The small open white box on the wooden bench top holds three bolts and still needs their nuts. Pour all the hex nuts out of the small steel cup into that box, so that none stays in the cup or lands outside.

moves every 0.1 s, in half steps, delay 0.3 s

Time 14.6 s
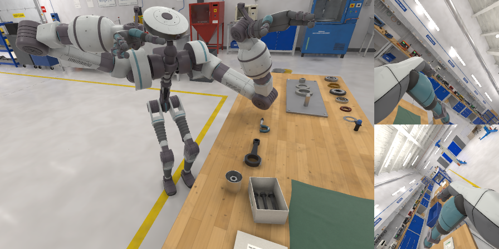C531 R463529422572510432431500427119t521486652i530630654m506630655e333527486 L581525438491507401403522510119t521513652i530370654m506370654e606629525

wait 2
R498500498
R493502495
R489502492500500502500e491506507
R484502488e490504514
R482502486501500504500e486508514
R480506485501500504500e482512515
R473508480501500504500e482516517
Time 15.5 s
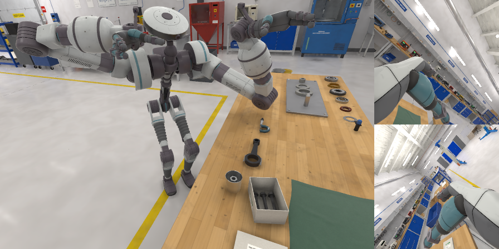C531 R462530421572511432431500427119t521486652i530630654m506630655e332528487 L581525438491507401403522510119t521513652i530370654m506370654e606629525

R470510476501500504500e476520518
R466512475503500506500e475522520
R464514475503500506500e473524522
R462514473501500506500e471528522
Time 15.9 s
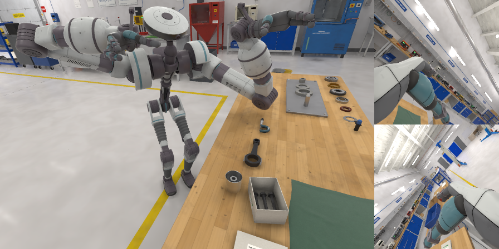C531 R458531418572513432431499427119t521486652i530630654m506630655e328530490 L581525438491507401403522511119t521513652i530370654m506370654e606629525

R460518474501498506500e471534522
R459522470503498506500e469538521
R459526470503496506500e469542521
R461530469503496506500e471542520
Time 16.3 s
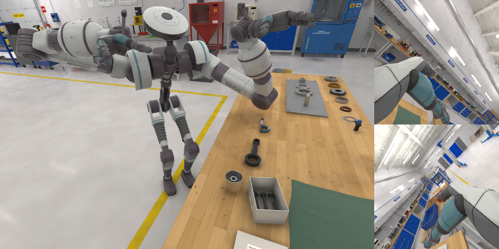C531 R451534412572516432432497427119t521486652i530630654m506630655e323535494 L581525438491507401403522511119t521513652i530370654m506370654e606629525

R463532471503494506500e471546520
R465536471503492506500e474554516
R468538472501492506500e474558514
R474542473501490506500e477560509
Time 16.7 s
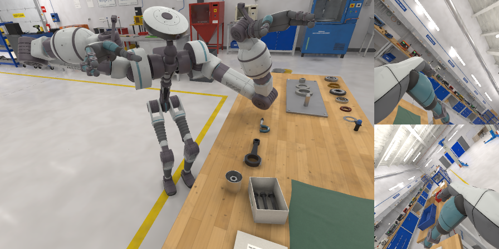C531 R443539406573520435434495425119t521486652i530630654m506630655e316544498 L581525438491507401403522511119t521513652i530370654m506370654e606629525

R482546474501488504500e480562505
R488548475501486504500e484562502
R495550479501486504500e488562498
R503550481499484504500e493562493
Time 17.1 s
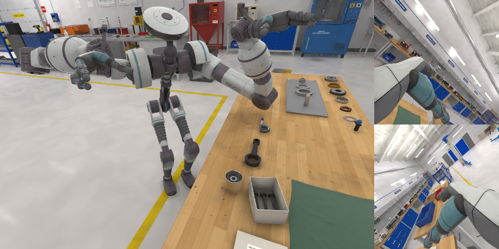C531 R437547401576524440439493421119t521486652i530630654m506630655e311555501 L581525438491507401403522511119t521513652i530370654m506370654e606629525

R512552484499482504500e495562491
R520554485497480505500e498566486
R527552488497480505500e501562482
R535552491497480505500e507558477
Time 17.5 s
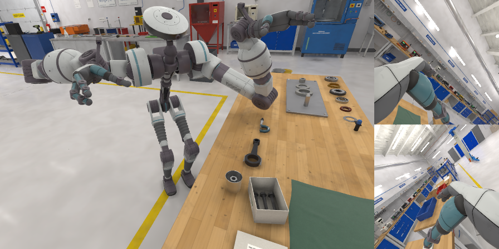C531 R437558396582526449450491414119t521486652i530630654m506630655e308571500 L581525438491507401403522510119t521513652i530370654m506370654e606629525

R542548496495478505500e510552474
R548548499493478505500e512552470
R553544500493478505500e515546467
R557540506493476505500e519542467
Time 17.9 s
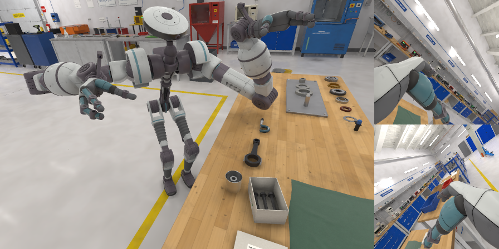C531 R442567395587528459461488409119t521486652i530630654m506630655e309580497 L581525438491507401403522510119t521513652i530370654m506370654e606629525

R560540509491476505500e521538467
R562538511490476503500e521536467
R561532513490478503500e523530466
R561530515490478503500e523526466
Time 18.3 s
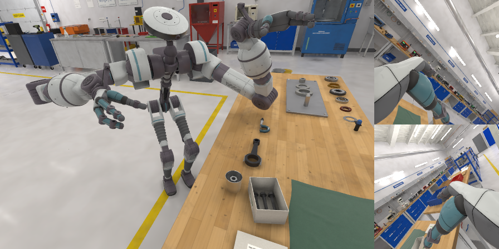C531 R453576395591529472476482405119t521486652i530630654m506630655e312590491 L581525438491507401403522510119t521513652i530370654m506370654e606629525

R559526518488480504500e522518469
R555524518490480503500e522520471
R551522519490482503500e520516473
R547522517490484503500e524514472
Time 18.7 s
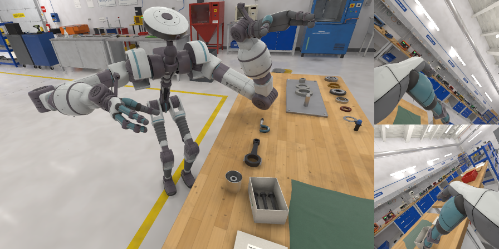C531 R466583399594531484492475404119t521486652i530630654m506630655e317597484 L581525438491507401403522510119t521513652i530370654m506370654e606629525

R545518518490486503500e519508475
R541516516492486503500e517504477
R535512515494488503500
R526510514494490503500
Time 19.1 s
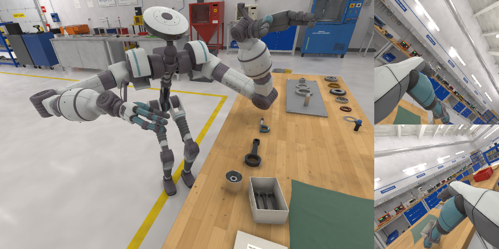C531 R477588403594532494505467406119t521486652i530630654m506630655e321600478 L581525438491507401403522510119t521513652i530370654m506370654e606629525

R522508511494492503500
R517508508496494501500
R511504504498496500500
R505502503
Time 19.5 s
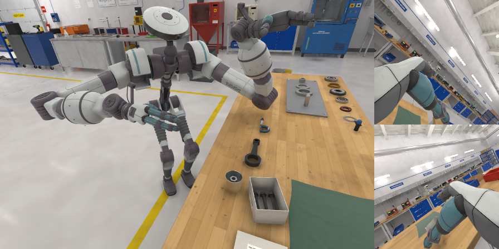C531 R484591406594534500514463408119t521486652i530630654m506630655e325601474 L581525438491507401403522510119t521513652i530370654m506370654e606629525

R502500502
hold
hold
hold
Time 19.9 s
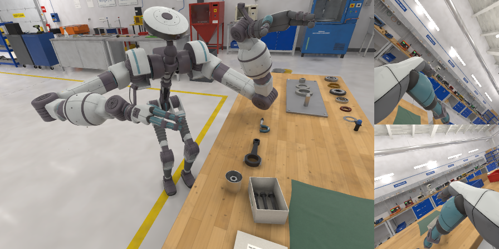C531 R486592408594535502517461409119t521486652i530630654m506630655e326602473 L581525438491507401403522510119t521513652i530370654m506370654e606629525

R513514490505502503500t500502501i500498501m500497500
R529530480509504507500t500506501i500494501m500494500e528502470
R549550465514506512500t500509501i500491501m500491500
R562562455518508516500t500510501i500490500m500490500
R569572449523510517500t500506500i500490500m500489500
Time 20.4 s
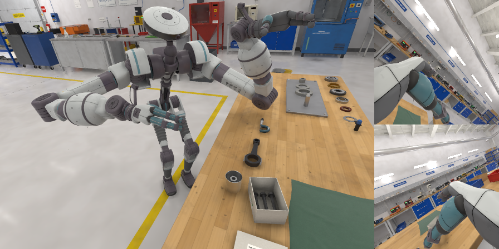C531 R487593407593535502517462409119t521487652i530629654m506630654e327603472 L581525439491507401403522510119t521513652i530370654m506370654e606629525

R571572449523510517500t500505500i500496500m500495500
R569572449521510519500t500504500i500497500m500496500
R569570449521510519500m500499500
R568568452519510517500t500509501i500493500m500496500e581514448
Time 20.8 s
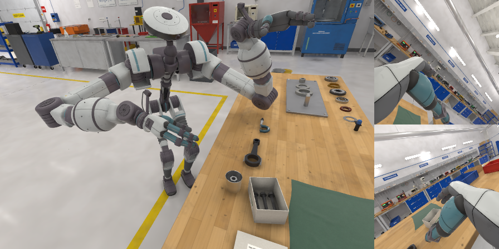C531 R499605399590543503515475404099t522498653i530616655m506618654e338606461 L581525438491507401403522510119t521513652i530370654m506370654e606629525

R562564455518510516500t500501500i500501500m500499500e578512454
R547550465514508512500t500506500i500497500m500497500e564506464
R533536475509506509500t500497499i500502500m500501500
R516516488505504505500i500501500
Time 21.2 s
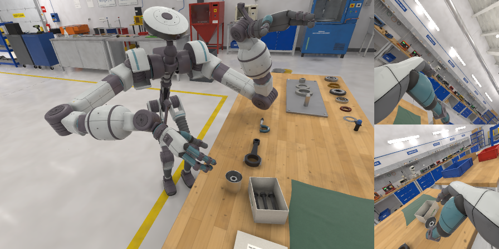C531 R513620390584553505512492401090t522503654i530612655m506614654e355609450 L581525438491507401403522510119t521513652i530370654m506370654e606629525

Rm500501500
R500500498
hold
R500500500
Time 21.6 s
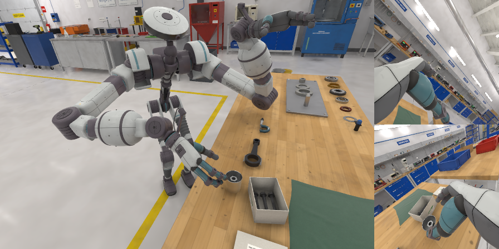C531 R520628384581558507508500400088t522504653i530612655m506613654e365611444 L581525438491507401403522510119t521513652i530370654m506370654e606629525

R504508501
R514526500
R529550502
R545566502
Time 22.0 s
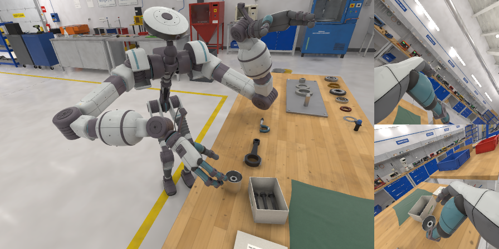C531 R520628384581559506508500400090t521503653i530613655m506613654e365611444 L581525438491507401403522510119t521513652i530370654m506370654e606629525

R551568503
R547560503
R537546503t500505500i500498500m500496500
R529536504t500507500i500496500m500495500
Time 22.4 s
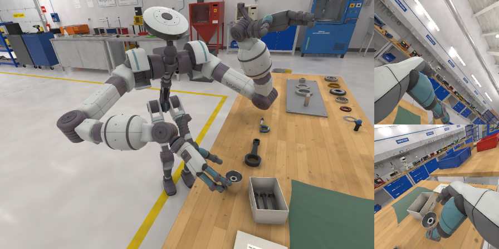C531 R525636384581559507508500400090t521503653i530613655m506613654e370616443 L581525438491507401403522510119t521513652i530370654m506370654e606629525

R520526501m500495500e518512497
Ri500496500m500496500
Ri500501500m500499500
Rt500506500i500498500m500498500
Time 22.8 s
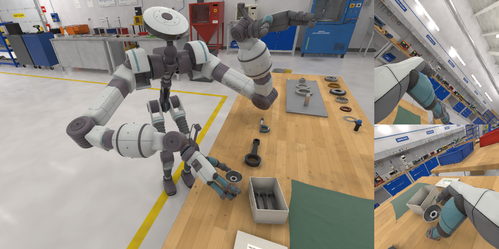C531 R533646385581559507508500400084t522506653i530611655m506610654e377623443 L581525438491507401403522510119t521513652i530370654m506370654e606629525

Rt500501500i500499500m500499500
Rt500501500i500495500m500497500
Rt500503500i500493500m500495500
Rt500507500i500490500m500492500
Rt500510500i500490500m500490500
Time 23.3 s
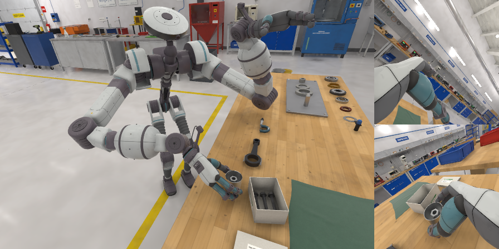C531 R535648385581559506508500400075t522512653i530608655m506606655e378623442 L581525439491507401403522510119t521513652i530370654m506370654e606629525

Rt500505501i500489500m500489500
R500500500t500497500i500489500m500489500
Ri500500499
Rt500511499i500497499m500500499
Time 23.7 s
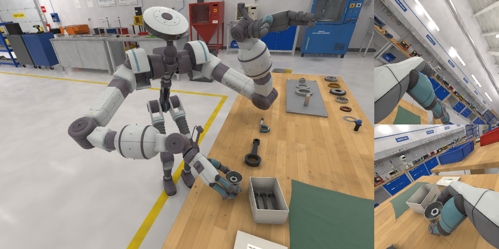C531 R535648385581559506508500400058t522518653i530596655m506597655e378623442 L581525438491507401403522510119t521513652i530370654m506370654e606629525

Rt501525497i500493498m500501499
Rt502532495i500485497m500497498
R500498500t502526495i500484497m500493498
R500482500t502526495i500480496m500490498
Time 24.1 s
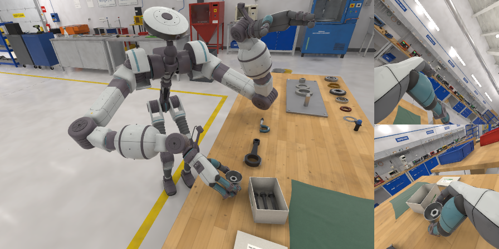C531 R535648385581559506508500400054t522518653i530592654m506592655e378623442 L581525438491507401403522510119t521513652i530370654m506370654e606629525

R502458498498500502500
R503428495493498509500
R507410493488494516500
R514412486483490525500
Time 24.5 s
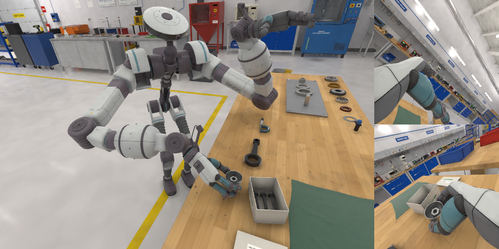C531 R535646385581559506508500400052t521521653i530593654m506593654e378623442 L581525438491507401403522510119t521513652i530370654m506370654e606629525

R519430479482488529500
R524450470480488531500e545428473
R527464464478490531500e553432474
R532474459478490531500e561442477
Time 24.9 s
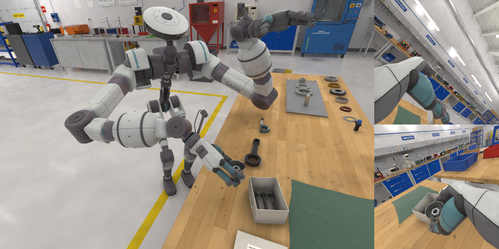C531 R536630383573569504513493401051t521521653i531592654m506593654e381612438 L581524439491507401403522510119t521513652i530370654m506370654e606629525

R536484454478488531500
R539488452480488529500
R537496450482490527500
R532498459485494522500
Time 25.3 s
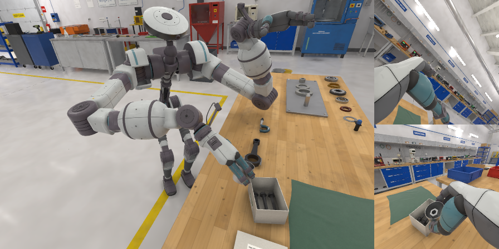C531 R542625375556583498523482404051t521521653i531592654m506592654e391599433 L581525438491507401403522510119t521513652i530370654m506370654e606629525

R524500468488496516500
R512498482493498507500
hold
R500498500498500500500
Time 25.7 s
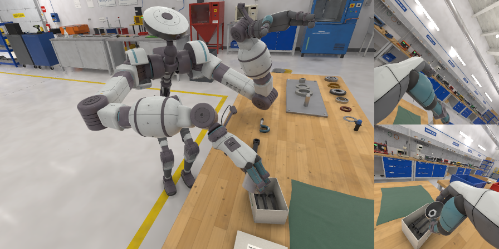C531 R548624366541591492533477409051t521521653i531592654m506592654e405592430 L581525438491507401403522510119t521513652i530370654m506370654e606629525

R500498502
hold
R504500497498498502500
R509498491493496509500
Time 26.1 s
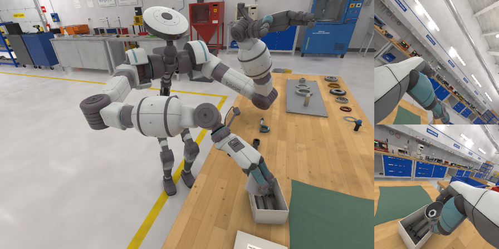C531 R549624364539592490534475409051t521521653i531592654m506592654e408591430 L581525438491507401403522510119t521513652i530370654m506370654e606629525

R516498484488494518500
R521496477483492525500
R523498476480490531500
R521498481479488533500
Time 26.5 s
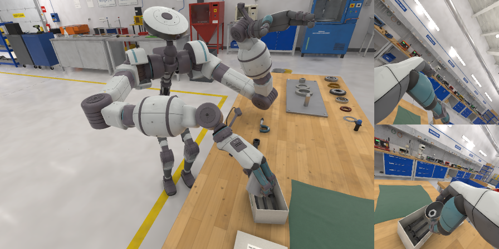C531 R550624363535593488537474411051t521521653i531592654m506592654e409590430 L581525438491507401403522510119t521513652i530370654m506370654e606629525

R518498485478488531500
R512502488478488531500
R511506492478488531500
R510508497476488532500
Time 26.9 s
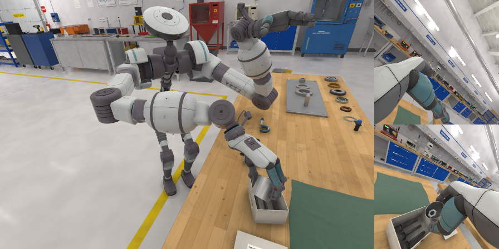C531 R554624358517596477549471418051t521521653i531592654m506592654e419584429 L581525438491507401403522510119t521513652i530370654m506370654e606629525

R508508503478488531500
R505508503478490531500
R505510505478490531500
R505510505478488531500
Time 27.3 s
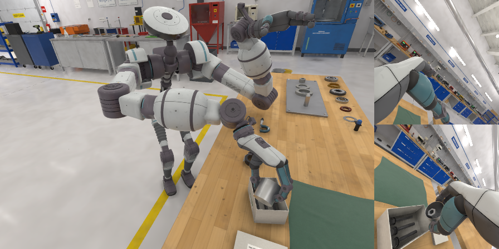C531 R555626357497592461564472428051t521521653i531592654m506592654e428578430 L581525438491507401403522510119t521513652i530370654m506370654e606629525

R505508505479488533500
R503508504479488533500
R505506503478488531500
R505504505480488531500
